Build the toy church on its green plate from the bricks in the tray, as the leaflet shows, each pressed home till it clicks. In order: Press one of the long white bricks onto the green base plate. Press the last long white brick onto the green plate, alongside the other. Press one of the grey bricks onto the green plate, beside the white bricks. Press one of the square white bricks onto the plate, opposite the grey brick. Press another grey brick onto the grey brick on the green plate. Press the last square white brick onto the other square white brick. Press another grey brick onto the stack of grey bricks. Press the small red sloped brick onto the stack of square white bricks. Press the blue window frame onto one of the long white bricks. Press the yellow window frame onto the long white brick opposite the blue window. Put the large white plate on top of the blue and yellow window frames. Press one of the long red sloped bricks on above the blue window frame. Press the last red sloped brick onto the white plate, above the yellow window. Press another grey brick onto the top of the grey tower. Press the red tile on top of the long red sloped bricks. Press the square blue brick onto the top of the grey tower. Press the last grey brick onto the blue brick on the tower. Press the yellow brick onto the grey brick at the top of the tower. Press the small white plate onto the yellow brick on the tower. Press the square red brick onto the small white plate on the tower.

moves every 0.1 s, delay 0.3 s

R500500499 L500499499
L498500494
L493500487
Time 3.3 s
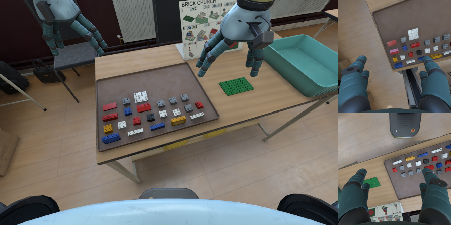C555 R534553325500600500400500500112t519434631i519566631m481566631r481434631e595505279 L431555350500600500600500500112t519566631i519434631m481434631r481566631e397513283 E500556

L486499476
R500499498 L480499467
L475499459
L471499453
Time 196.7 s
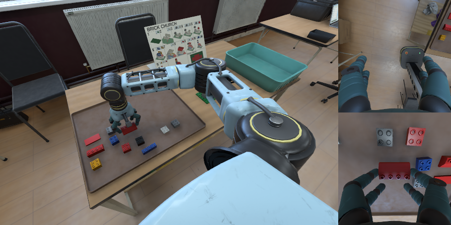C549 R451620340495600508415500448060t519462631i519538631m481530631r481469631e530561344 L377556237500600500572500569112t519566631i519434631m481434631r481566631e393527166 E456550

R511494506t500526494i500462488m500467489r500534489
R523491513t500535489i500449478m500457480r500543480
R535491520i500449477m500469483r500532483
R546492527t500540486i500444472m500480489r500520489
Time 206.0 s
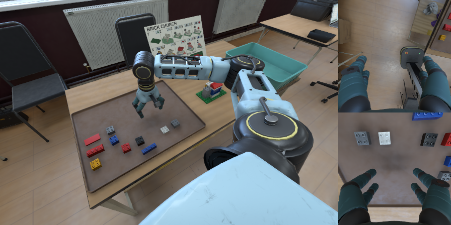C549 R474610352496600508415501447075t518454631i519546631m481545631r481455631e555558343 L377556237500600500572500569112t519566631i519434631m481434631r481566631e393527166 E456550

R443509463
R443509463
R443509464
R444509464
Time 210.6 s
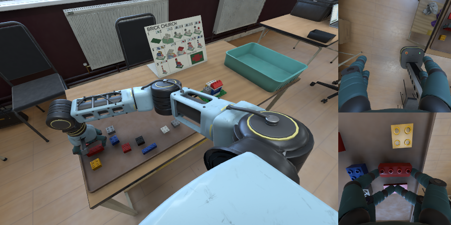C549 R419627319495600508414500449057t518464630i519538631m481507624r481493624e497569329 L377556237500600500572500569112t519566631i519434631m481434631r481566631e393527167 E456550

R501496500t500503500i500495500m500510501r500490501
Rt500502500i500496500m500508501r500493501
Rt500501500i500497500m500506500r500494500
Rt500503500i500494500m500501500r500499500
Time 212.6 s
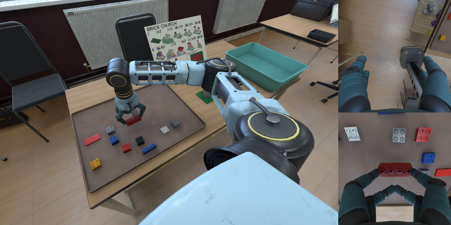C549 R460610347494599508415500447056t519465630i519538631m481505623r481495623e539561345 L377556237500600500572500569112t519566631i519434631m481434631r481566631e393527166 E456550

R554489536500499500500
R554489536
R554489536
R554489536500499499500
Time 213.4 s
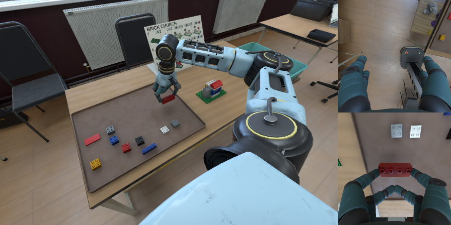C549 R496603372494600508416499446056t519465630i519538631m481505623r481495623e570553337 L377556237500600500572500569112t519566631i519434631m481434631r481566631e393527166 E456550

R553489535i501444473
R553489535500499500500i501444473
R553489536i501444473
R553489537i501444473
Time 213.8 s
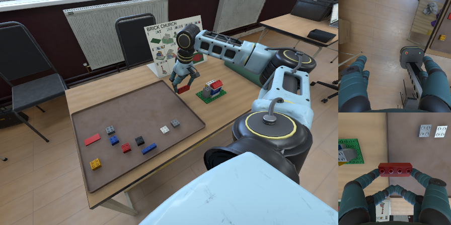C549 R514600384494600507416499445056t519465630i519538631m481505623r481495623e577549333 L376556237500600500572500569112t519566631i519434631m481434631r481566631e393527166 E456550

R552490537501499499500i501444473
R551492538i501444473
R549501536t500538487i501444473
R545514532i501444473
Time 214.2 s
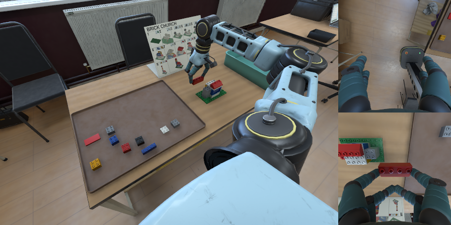C549 R534596398494600506417498444056t519465630i519538631m481505623r481495623e579548331 L376556237500600500572500569112t519566631i519434631m481434631r481566631e392527166 E456550

R535526524i502444472
R523534514i502444472
R512533505i502444472
R506528499i502444472
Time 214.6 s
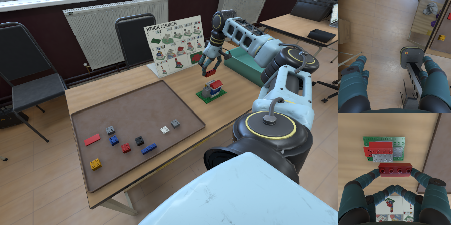C549 R549596409493600506418498443056t519465630i519538631m481505623r481495623e576549333 L376556237500600500572500569112t519566631i519434631m481434631r481566631e392527166 E456550

R503519496i502444472
R501510496i502444472
Ri502444472
Ri502444472
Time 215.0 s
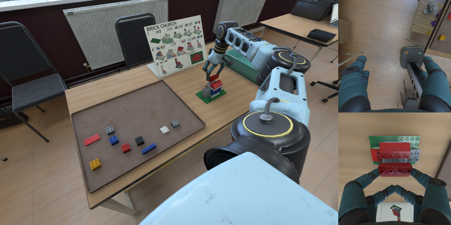C549 R555607413494600507417499444056t519465630i519538631m481505623r481495623e575551334 L376556237500600500572500569112t519566631i519434631m481434631r481566631e392527166 E456550

Ri502444472
Ri502444472
Ri502444472
Ri502444472
R499499498i502444472
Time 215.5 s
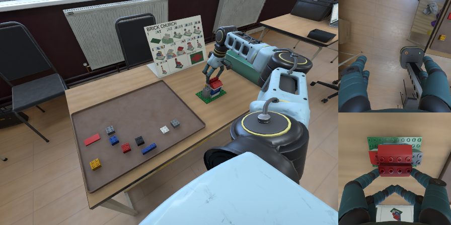C549 R555610412495600507417500444056t519465630i519538631m481505623r481495623e576551333 L376556237500600500572500569112t519566631i519434631m481434631r481566631e392527166 E456550

Ri502444472
R499499498i502444472
Ri502444472
Ri502444472
Ri502444472
Ri502444472
Ri502444472
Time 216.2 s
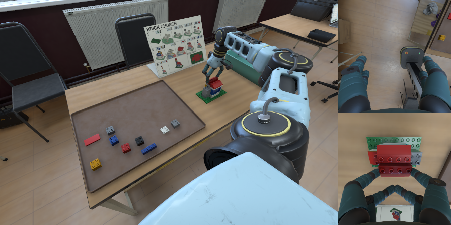C549 R555610412495600507417500444056t519465630i519538631m481505623r481495623e576551333 L376556237500600500572500569112t519566631i519434631m481434631r481566631e392527166 E456550

R502500498i502444472
R504501498499500501500i502444472
R504502498i502444472
R502502498i503444472
R501502499i503444472
R500502499i503445472
Ri503445472
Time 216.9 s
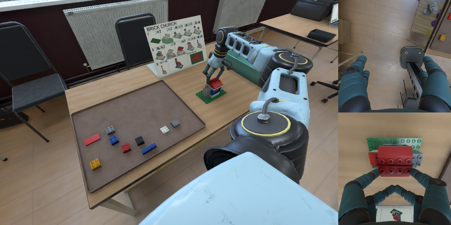C549 R556611412494600506417498444056t519465630i519538631m481505623r481495623e576551333 L376556237500600500572500569112t519566631i519434631m481434631r481566631e392527166 E456550

Ri503445473
Ri503445473
Ri503445472
Ri503445472
Ri503445472
R500501499i503445472
R500503499i503445472
R500505499i503445472
R500507499i503445472
R500509499i503445472
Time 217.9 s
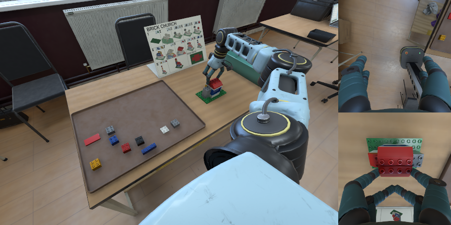C549 R556611412494600506417498444056t519465630i519538631m481505623r481495623e576552334 L376556237500600500572500569112t519566631i519434631m481434631r481566631e392527167 E456550

R500511499i503445472
R500513499i503445473
R500514499
R501513499
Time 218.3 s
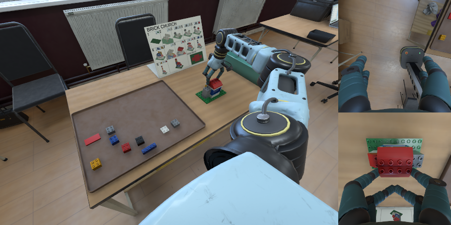C549 R556612412494600507417499444056t519465630i519537631m481505623r481495623e576552334 L376556237500600500572500569112t519566631i519434631m481434631r481566631e393527167 E456550

hold
hold
hold
R501509500t500530492i500455484m500486492r500514492
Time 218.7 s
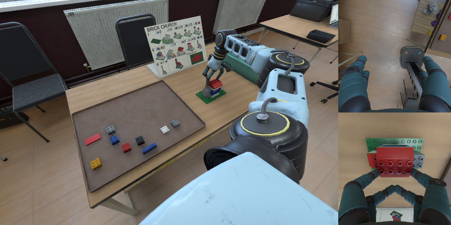C549 R556613412494600507417499444056t518465630i519537631m481505623r481495623e576552335 L376557237500600500572500569112t519566631i519434631m481434631r481566631e393527168 E456550

R501505500t500511499i500484498m500495498r500505498
R501502500t500499500i500501500m500501500r500499500
R501500500t500497500i500503500m500503500r500497500
Rt500495500i500504500m500504500r500496500
R500497499t500485500i500514500m500530506r500471506
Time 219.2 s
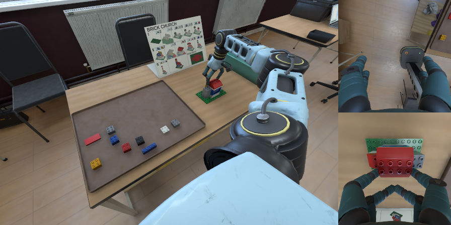C549 R556613412494600506417499444058t518464630i519538631m481506624r481494624e575552335 L376556237500600500572500569112t519566631i519434631m481434631r481566631e393527167 E456550

Rt500488501i500515500m500533507r500468507
R500497498t500496501i500508500m500530505r500470505
R500493499t500503501i500498500m500517502r500482502
R501487499t500504500i500493500m500509500
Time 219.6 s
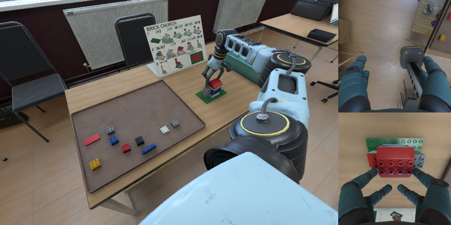C549 R556613411494600506417498444077t518454630i519547631m481520628r481480628e576552333 L376556237500600500572500569112t519566631i519434631m481434631r481566631e392527166 E456550

R500481499r500495500
R500478499
R500483499
Rm500501500
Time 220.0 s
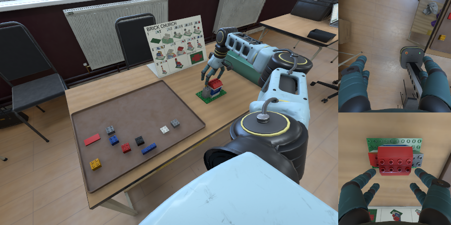C549 R556610411494600506417498444078t518454631i519548631m481543631r481457631e576552333 L376556237500600500572500569112t519566631i519434631m481434631r481566631e392527166 E456550

R500496499
hold
hold
hold
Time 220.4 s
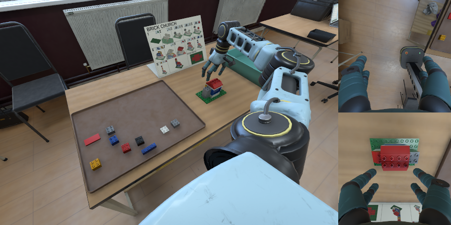C549 R556605412494600506417498444075t518455631i519546631m481545631r481455631e576551333 L376556237500600500572500569112t519566631i519434631m481434631r481566631e392527167 E456550

R497490497t500512500i500488500m500488500r500512500
R493483494
R480484487500503500500t500512500i500488500m500488500r500512500
R467491480500507500500t500503500i500495500m500495500r500505500
R461498478500512500500t500515497i500478495m500478495r500522495
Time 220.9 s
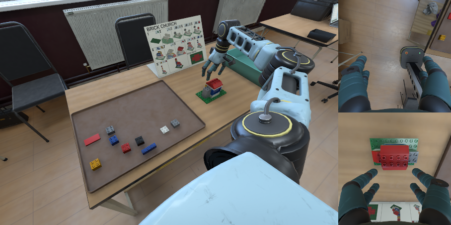C549 R555604411494600506417498444064t518461631i519541631m481540631r481460631e576551333 L376556237500600500572500569112t519566631i519434631m481434631r481566631e392527166 E456550

R463502479499517500500t500504499i500494499m500494499r500506499
R467504481498521500500t500516496i500478494m500478494r500522494
R470505482498522500500t500495502i500507502m500508502r500492502
R472504483499523500500t500494502i500508502m500509502r500491502
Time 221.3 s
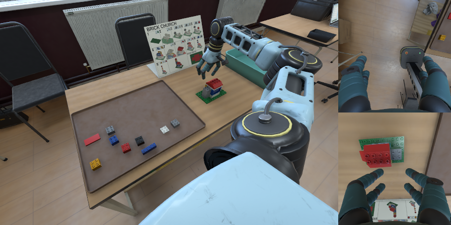C549 R545601406495600508413499452036t518474630i519526630m481525630r481475630e578549332 L376556237500600500572500569112t519566631i519434631m481434631r481566631e392527167 E456550

R473504484499523500500
R473504484499523500500
R473504484498522500500
R473504485498522500500
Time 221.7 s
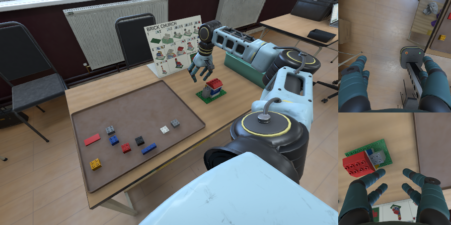C549 R535602400497600507403499476038t518472631i519526631m481526630r481474630e578550332 L376556237500600500572500569112t519566631i519434631m481434631r481566631e393527166 E456550

R473503485498522500500
R473503484499523501500
R473503484499523501500
R473504484499523501500
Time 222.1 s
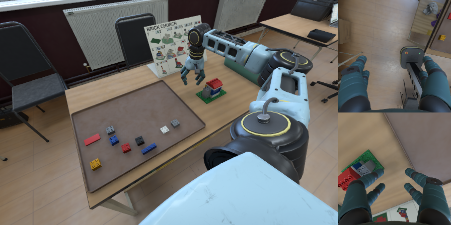C549 R524604395500600505400500506043t518470631i519530631m481530631r481470631e575552334 L376556237500600500572500569112t519566631i519434631m481434631r481566631e393527166 E456550

R473504484499522500500
R473504484499522500500
R473504485499522501500e487503507
R474504485499523501500e486504507
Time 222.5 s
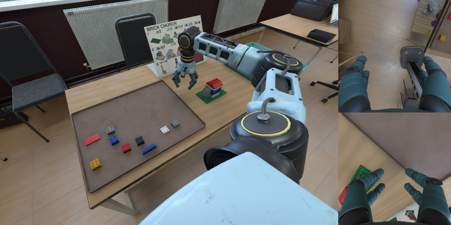C549 R516605390500600505404499530043t518470631i519530631m481530631r481470631e573553335 L377556237500600500572500569112t519566631i519434631m481434631r481566631e393527166 E456550

R474504485499522501500
R474504484499522501500
R473503484499522501500
R473503484499523501500
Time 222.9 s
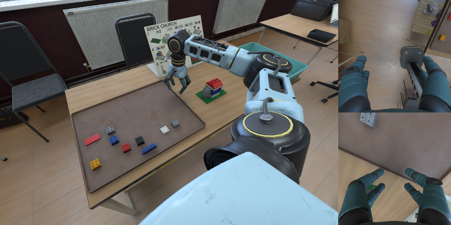C549 R507607385501600503416499554043t518470631i519530631m481530631r481470631e568555338 L377556237500600500572500569112t519566631i519434631m481434631r481566631e393527166 E456550

R473503485499523502500
R473504485499523502500
R474504484499522502500
R474504484499522501500
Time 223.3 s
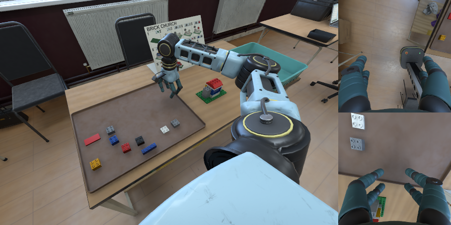C549 R497608380501600502433500574043t518470631i519530631m481530631r481470631e563557340 L377556237500600500572500569112t519566631i519434631m481434631r481566631e393527166 E456550

R474504484499522501500
R473504484500523501500
R473504484500523502500
R474504485500522502500
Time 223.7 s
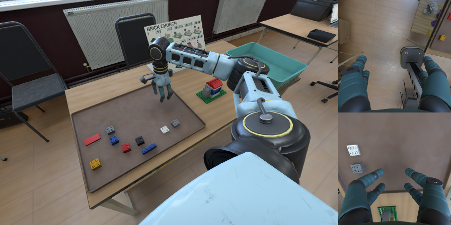C549 R488610375500600500455500589043t518470631i519530631m481530631r481470631e558560341 L377556237500600500572500569112t519566631i519434631m481434631r481566631e393527166 E456550

R474504485500522502500
R474504485500522501500e479504503
R474504484500523501500
R474503485500523502500
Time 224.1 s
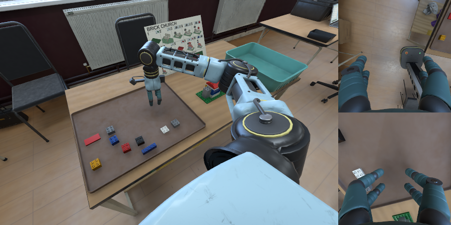C549 R478612370498600500484499599043t518470631i519530631m481530631r481470631e550563343 L377556237500600500572500569112t519566631i519434631m481434631r481566631e393527166 E456550

R474503484500523502500
R474504484500522502500
R474504484500522502500
R474504485500522502500
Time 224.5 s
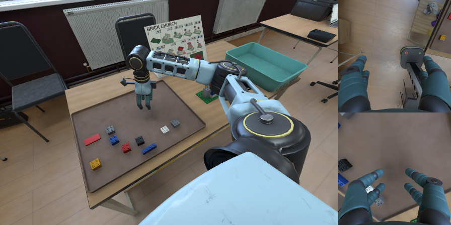C549 R470613365497600501507499600043t518470631i519530631m481530631r481470631e545564343 L377556237500600500572500569112t519566631i519434631m481434631r481566631e393527166 E456550

R473504485500523501500
R473504485501522501500
R474504484501522501500
R474503484501522502500
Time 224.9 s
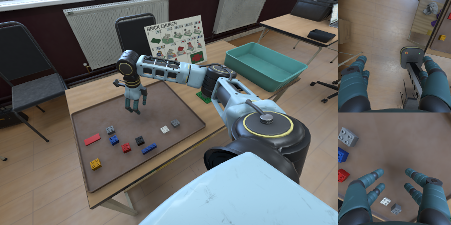C549 R459615360496600502537500593043t518470631i519530631m481530631r481470631e536567343 L377556237500600500572500569112t519566631i519434631m481434631r481566631e393527166 E456550

R474503484501523502500
R474503485501523502500
R473504484501522502500
R471504483501522501500
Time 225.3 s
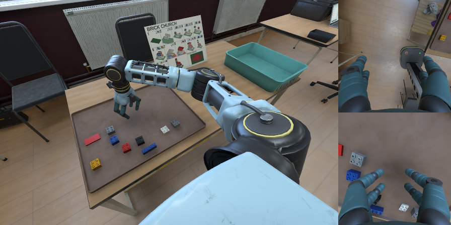C549 R451616355496600503557500582043t518470631i519530631m481530631r481470631e530569342 L377556237500600500572500569112t519566631i519434631m481434631r481566631e393527166 E456550

R469505481501521501500e468501490
R466505480501517501500
R465505480501512501500
R470506483
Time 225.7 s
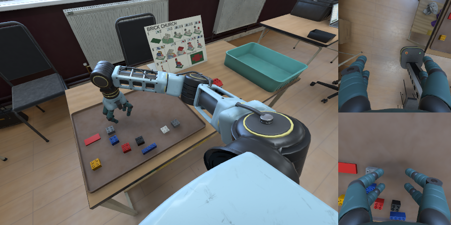C549 R440618349496600505579500561043t518470631i519530631m481530631r481470631e518571339 L377556237500600500572500569112t519566631i519434631m481434631r481566631e393527166 E456550

R478506487501503501500
R488505492
hold
hold
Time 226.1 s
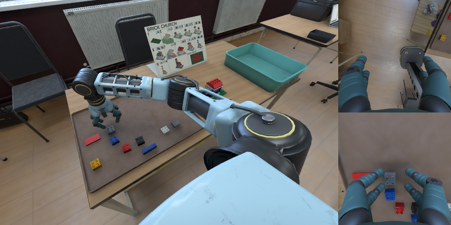C549 R430620344497600506585499553043t518470631i519530631m481530631r481470631e509571335 L377557237500600500572500569112t519566631i519434631m481434631r481566631e393527166 E456550

hold
hold
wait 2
R502499501
R503500501
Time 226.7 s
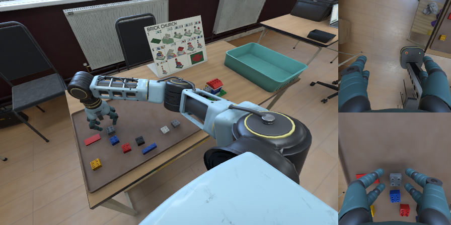C549 R427621343496600507585500552043t518470631i519530631m481530631r481470631e506572334 L377556237500600500572500569112t519566631i519434631m481434631r481566631e393527166 E456550

hold
hold
hold
R502505500
R502511500
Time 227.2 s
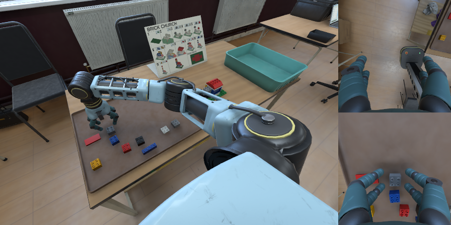C549 R428621343496600507585500552043t518470631i519530631m481530631r481470631e507572334 L377556237500600500572500569112t519566631i519434631m481434631r481566631e393527166 E456550

R502515500
R502515500
R502513500
R502510499
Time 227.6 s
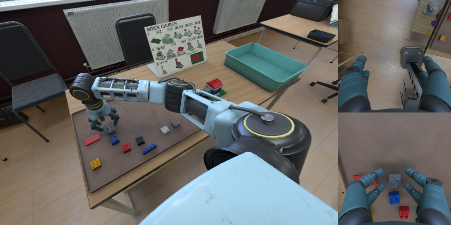C549 R428623343496600507585500552043t518470631i519530631m481530631r481470631e507573334 L377556237500600500572500569112t519566631i519434631m481434631r481566631e393527166 E456550

hold
R501502500
hold
hold
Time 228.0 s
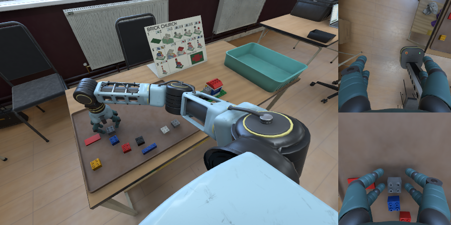C549 R428628343496600507585500552043t518470631i519530631m481530631r481470631e507574333 L377556237500600500572500569112t519566631i519434631m481434631r481566631e393527166 E456550

hold
Rt500511500i500489500m500489500r500511500
Rt500508498i500488498m500488498r500512498
Rt500504500i500496500m500497500r500503500
Rt500503500i500496500m500499500r500501500
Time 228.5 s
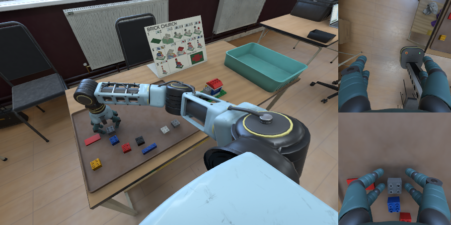C549 R428628343496600507585500552043t518471631i519529631m481530631r481470631e507575333 L377556237500600500572500569112t519566631i519434631m481434631r481566631e393527166 E456550

Rt500512496i500483494m500482494r500518494
Rt500524490i500466483m500464483r500536483
Rt500527485i500461474m500457473r500543473
Rt500513493i500480487m500463479r500537479
